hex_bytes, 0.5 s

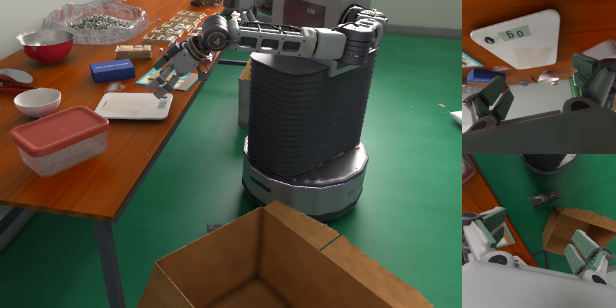R 27 442 1405, 0 100 0, 64 0 -77, 112. L -211 509 1174, -76 64 8, -1 11 -99, 112. Camera 1359, 1 54 84, 100 -1 0

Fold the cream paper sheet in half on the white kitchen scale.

80080080080080080000271A72186F78E81390D000
